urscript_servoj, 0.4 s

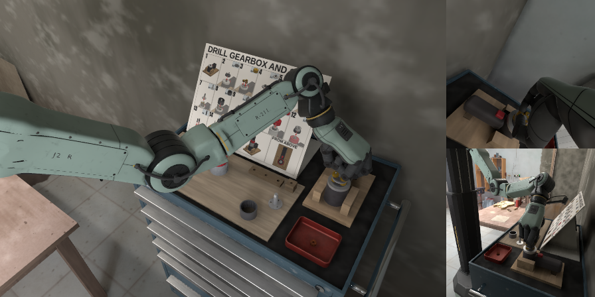R joints 18 44 63 -36 -91 64, 722 -328 105, 0 -3 -100, 5 -100 3, 0, tips 22 42 128, 24 69 131, 8 54 75, -14 52 67. Torso joints 780. Base. Camera 130 -502 711, 53 52 -67, 67 -74 -5
servoj([0.3118, 0.7685, 1.0933, -0.6275, -1.5845, 1.1133])
rq_move(255)
set_thumb([0.022, 0.042, 0.128])
set_index([0.024, 0.069, 0.131])
set_middle([0.008, 0.054, 0.075])
set_ring([-0.014, 0.052, 0.067])
set_torso([0.780])
set_base([0.000, 0.000, 0.0000])

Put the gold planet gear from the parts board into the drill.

servoj([0.3117, 0.7676, 1.0892, -0.6273, -1.5802, 1.1166])
set_thumb([0.023, 0.050, 0.125])
set_index([0.026, 0.061, 0.127])
set_middle([0.008, 0.054, 0.076])
set_ring([-0.014, 0.051, 0.068])
set_base([0.000, 0.000, -0.0001])
